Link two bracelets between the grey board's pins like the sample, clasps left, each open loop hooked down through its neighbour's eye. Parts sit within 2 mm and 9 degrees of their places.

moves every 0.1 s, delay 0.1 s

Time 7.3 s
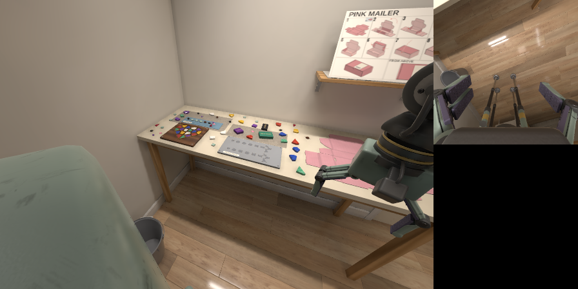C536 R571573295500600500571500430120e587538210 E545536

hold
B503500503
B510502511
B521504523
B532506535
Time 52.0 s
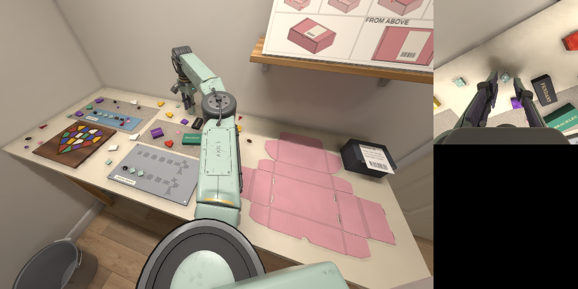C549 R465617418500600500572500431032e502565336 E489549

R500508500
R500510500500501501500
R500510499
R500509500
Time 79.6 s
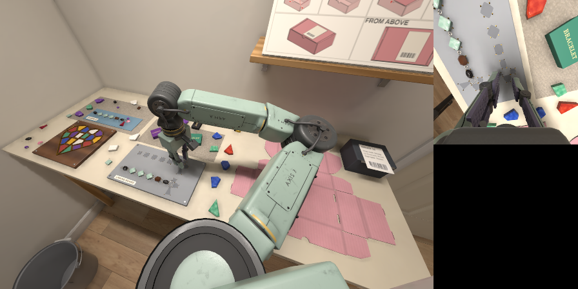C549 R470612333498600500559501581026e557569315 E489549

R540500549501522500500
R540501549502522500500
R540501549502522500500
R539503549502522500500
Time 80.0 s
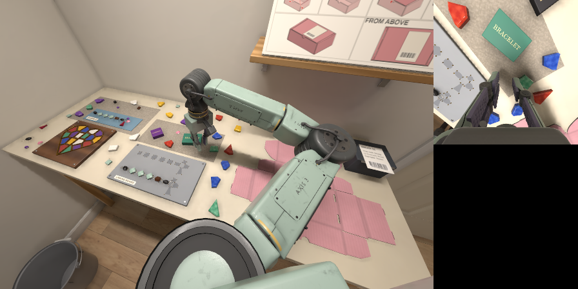C549 R487612353498600502581500558026e564569308 E489549

R539506549502521500500
R539509549502521500500
R539509548502522500500
R540507550502522500500
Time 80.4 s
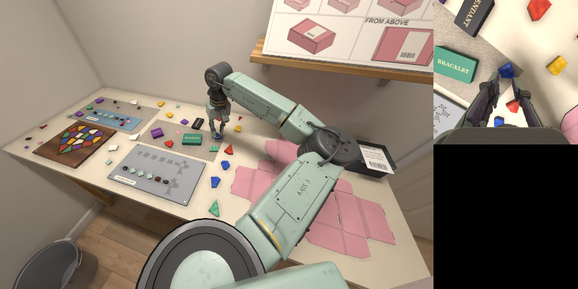C549 R503615374498600504595500531026e566570307 E489549

R539503550502522500500
R539500550502522500500
R538499549502522499500
R535500545502520499500
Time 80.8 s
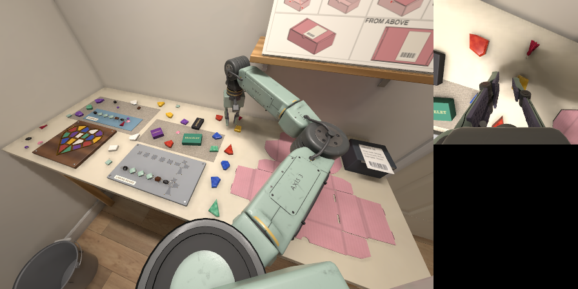C549 R519616394499600505600501500026e562570311 E489549

R529500539502517499500
R521500529502512499500
R512500518502507499500
R505503509
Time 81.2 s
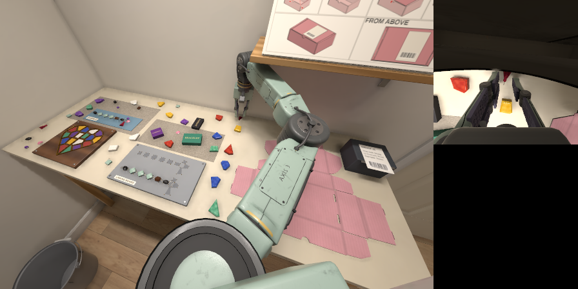C549 R530616408501600506598501478026e554568317 E489549

R501504503
R499504501500500500500
R500501500
hold
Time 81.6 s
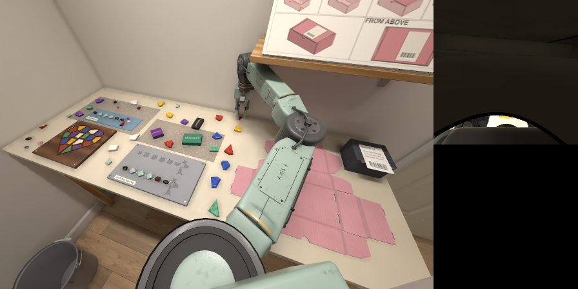C549 R531618409501600507597500476026e553569318 E489549

hold
hold
R500502500500501499500
R500505500
R499508500
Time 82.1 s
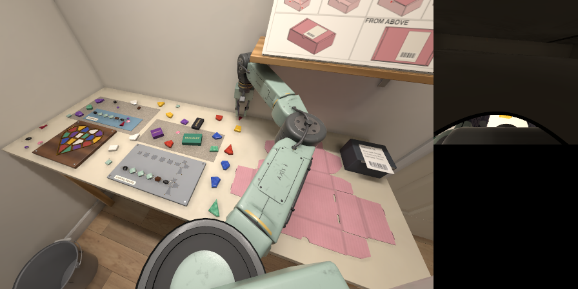C549 R531618409502600507597500476026e553569318 E489549

R499509501500501500500
R500509500
R500508500
R500506500
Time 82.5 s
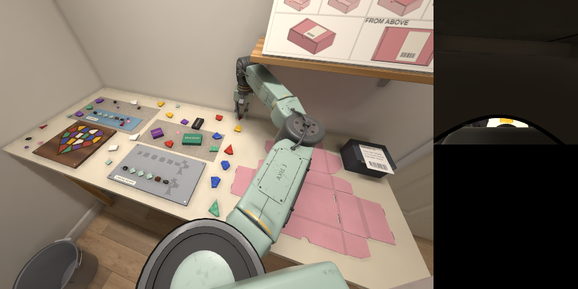C549 R531621409502600507597500475026e553570319 E489549

R500503500
R500502500
hold
R500500500
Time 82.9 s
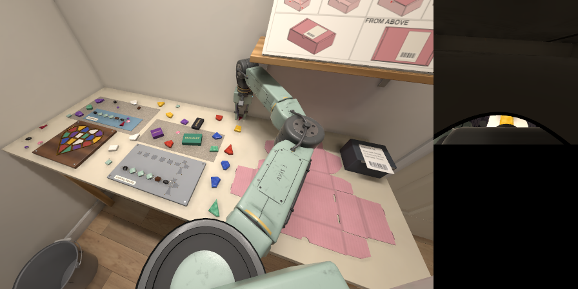C549 R531623409502600507597500475026e553571318 E489549

hold
R500500500500500500487
hold
hold
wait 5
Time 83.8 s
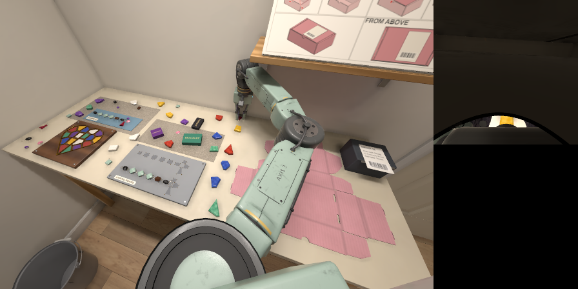C549 R531623409502600507597500475018e553571318 E489549

hold
hold
R500499500
R500496500
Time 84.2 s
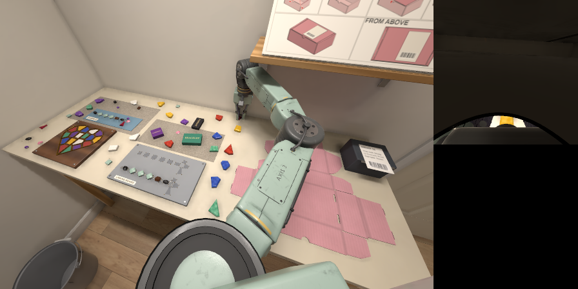C549 R531623409502600507597500475015e553571318 E489549

R500491500
R499485499
R498482497500502500500
R492487489500509500500
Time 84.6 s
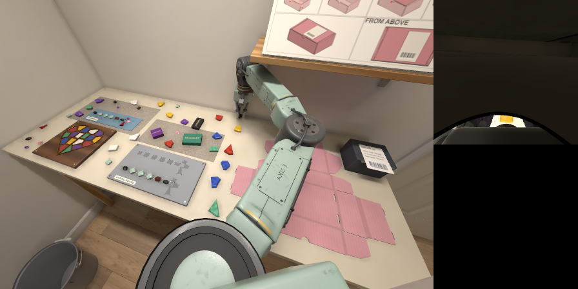C549 R531620409502600507597500475014e553570318 E489549

R486494479500516500500
R477500467500525500500
R469500457500533500500e519504483
R464500449500539501500e518503483
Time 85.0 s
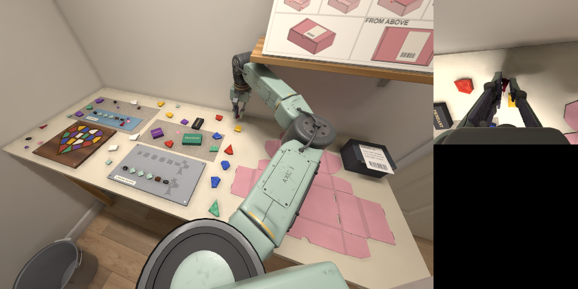C549 R525616401504600507589500455014e557568314 E489549

R463500447500541501500e514501486
R462496445499542501500e510491488
R461492446499541501500e506477489
R462491446499541501500e503474491
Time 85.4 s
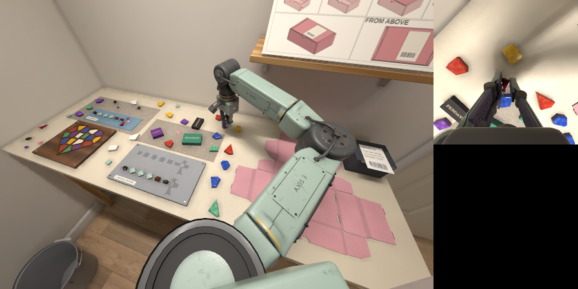C549 R511615380507600505551501414014e564567308 E489549

R461492445499542501500
R461496446499542501500
R461499445499543501500
R461500446499542501500
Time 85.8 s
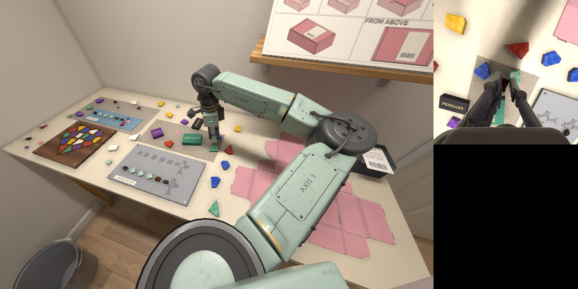C549 R495613357508600501494501400014e565558305 E489549

R461500445499542501500
R461500447499541501500e489488507
R461500447499541502500e487488508
R461500447499541501500e483481509
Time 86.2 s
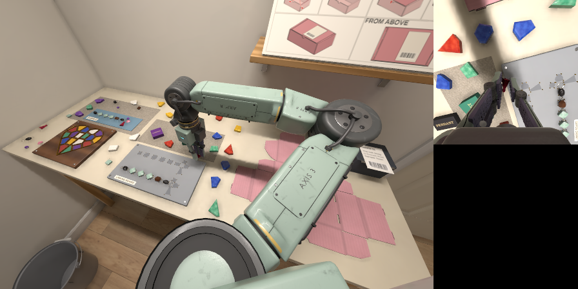C549 R480613335506600497439501421014e561552307 E489549

R462500447499541501500e479482512
R464503451499538501500e479496518
R469506459499532501500e480505520
R478510471499523501500e483503515
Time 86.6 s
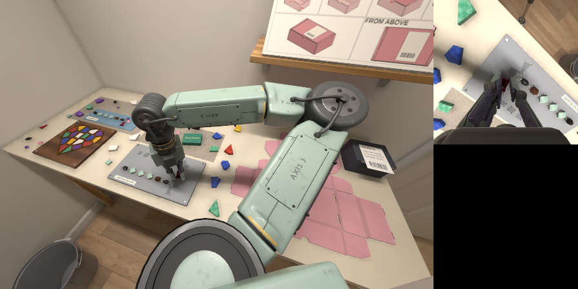C549 R465613313503600494406501466014e553546312 E489549

R486510482499514501500e488499509
R493509491500507501500e494500505
R497507497
R499504500
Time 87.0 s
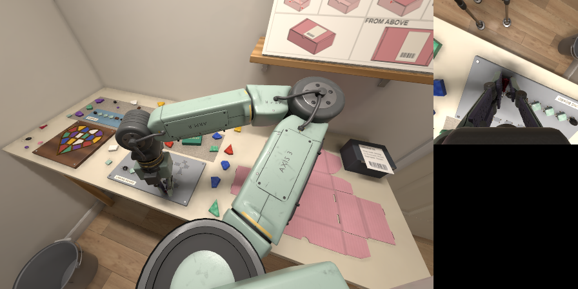C549 R459617304501600494401500489014e548546316 E489549

hold
hold
hold
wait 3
R500501500499502500500
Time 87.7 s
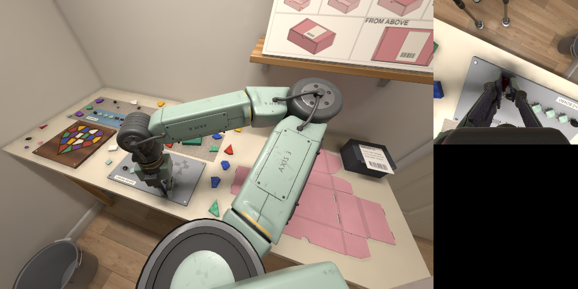C549 R458618304500600494401500489014e548547316 E489549

R500501500499503500500
R500502500
R500502500
R500503500
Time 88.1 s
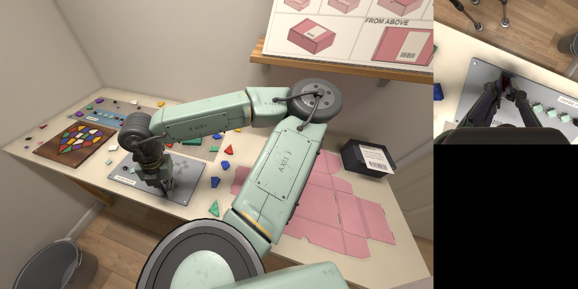C549 R458619304500600493400500492014e548547316 E489549

hold
R500501500
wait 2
R500501500500500500513
hold
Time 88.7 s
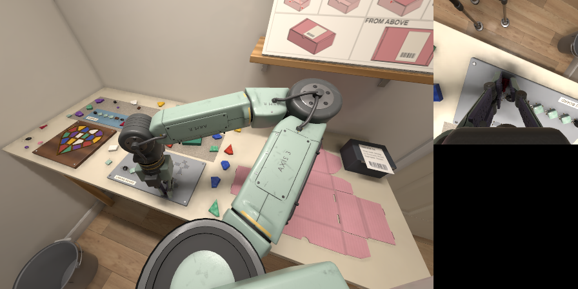C549 R458619304500600493400500492014e548547317 E489549

hold
R500500500
hold
hold
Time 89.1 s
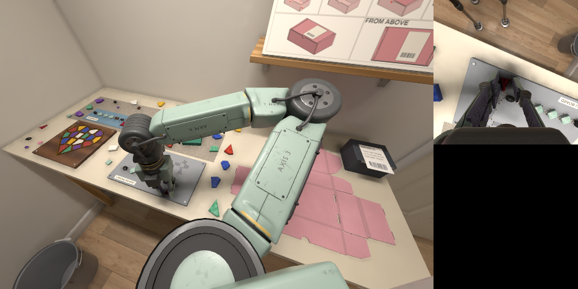C549 R458619304500600493400500492027e548547317 E489549

hold
hold
R500498500
R500494500
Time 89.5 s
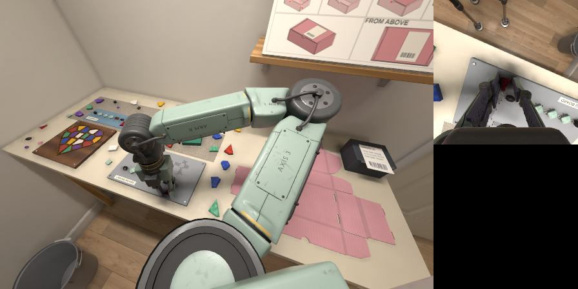C549 R458619304500600493400500492027e548547317 E489549

R500490501500501500500
R500487503500502500500
R499487512500506500500e502504500
R498489522500511500500e502513504
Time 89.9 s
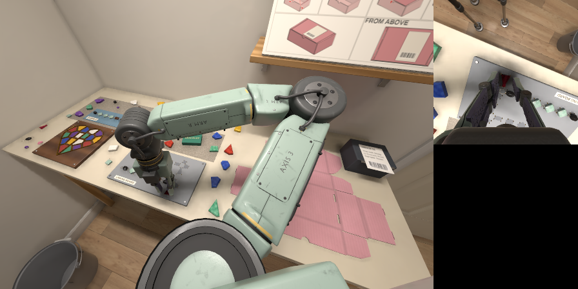C549 R458615305500600493400500494028e548546316 E489549

R497494536501518500500e500510504
R496497547502524499500e497501503
R496500552502527499500
R496500555502529499500
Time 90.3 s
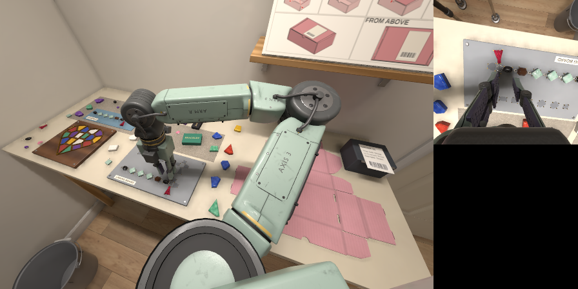C549 R457612321499600494402500522028e548549317 E489549

R496500558502530500500
R496500557502529500500
R496500557502529499500
R496500556502529499500
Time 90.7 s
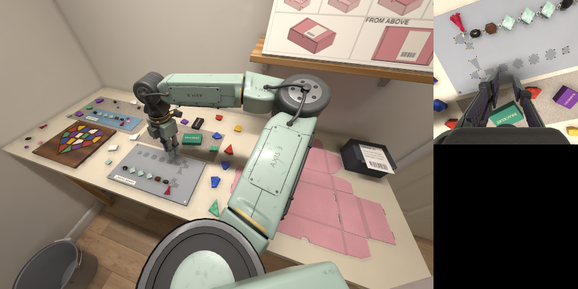C549 R455612344498600496420500560028e543546319 E489549

R496500557502529499500
R496501556502529498500e475502514
R496504551502526498500
R496507544502522499500
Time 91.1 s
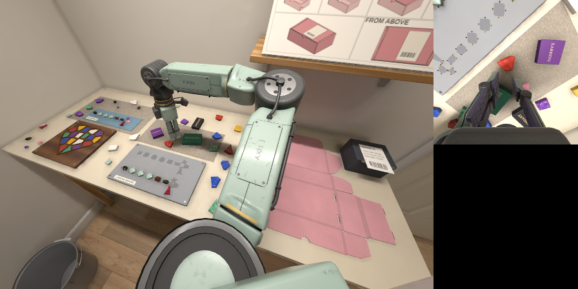C549 R453612367499600498451501587028e534546324 E489549

R497510532502516499500
R498511520502511500500
R499509509
R500507503
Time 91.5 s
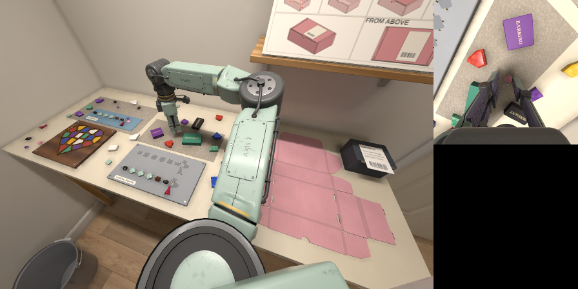C549 R452617379500600500471500596028e526549328 E489549

hold
hold
hold
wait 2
R500501501500502500500
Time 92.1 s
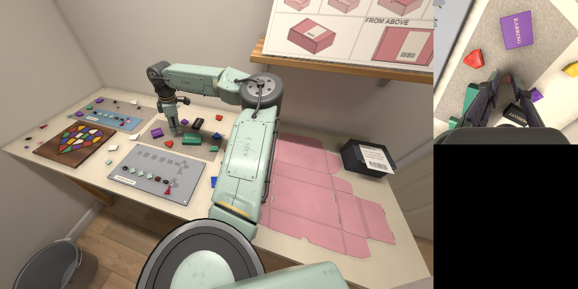C549 R452618380500600500471500596028e527550328 E489549

R500502501500504499500
R499504501500506499500
R499505502500507500500
R500507502500507500500
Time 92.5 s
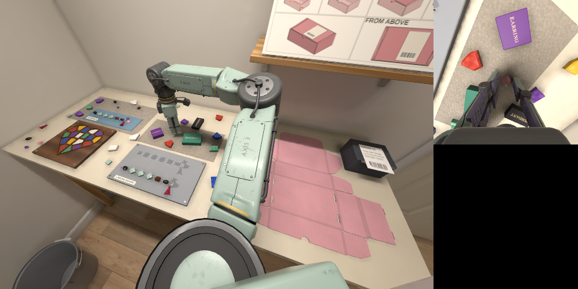C549 R452619380500600500477500597028e526549328 E489549

R500508501500505500500
R500509500
R500508500500501500500
R500505500
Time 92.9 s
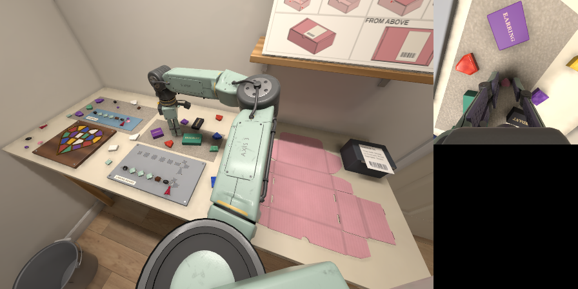C549 R452622380500600500482500598028e526551329 E489549

hold
R500501500
hold
hold
R500501500500500500489
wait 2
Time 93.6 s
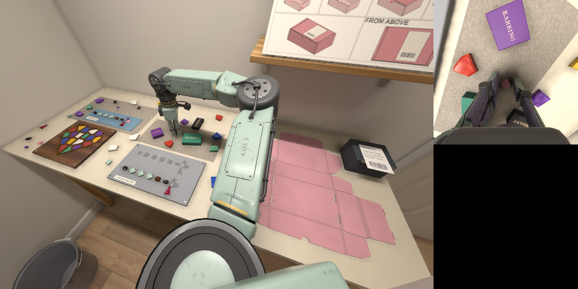C549 R452623380500600500483500599028e526551329 E489549

hold
hold
hold
R500496500
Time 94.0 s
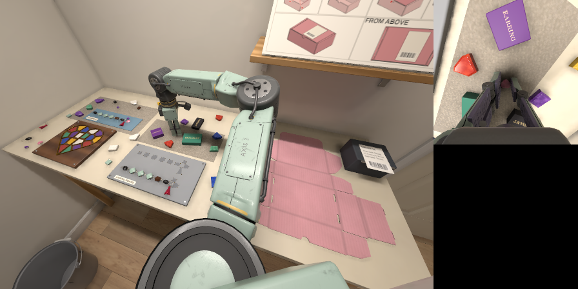C549 R452623380500600500483500599019e526551329 E489549

R500491500
R500484500500499500500
R500480498500498500500
R501480493500492500500
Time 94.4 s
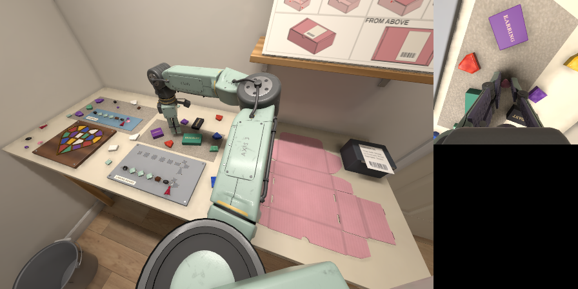C549 R452619380500600500482500598019e526550329 E489549

R502482486500485500500
R504489477499476500500
R505494471499468500500
R506499467500464500500
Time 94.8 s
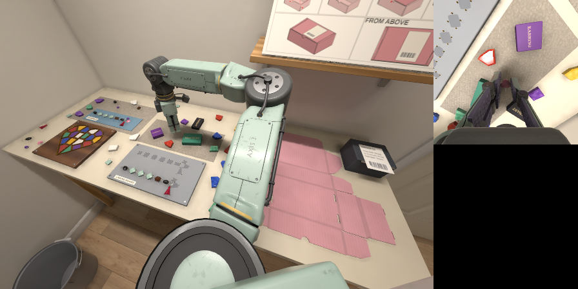C549 R453613373500600500457500590019e529546326 E489549

R506500464500461500500
R506500464500461500500e520506492
R506500464499461499500e519508493
R507501464499461499500
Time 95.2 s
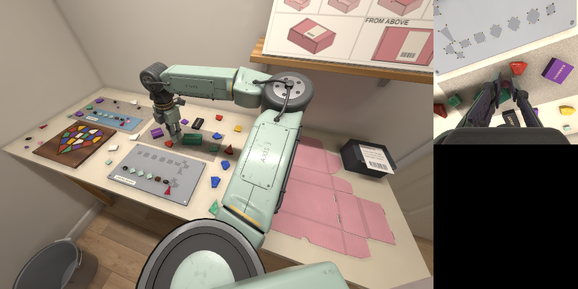C549 R456612359500600501416499555019e538547322 E489549

R507500464499461500500
R506500464499461500500
R506500464499461500500
R506501464499460500500
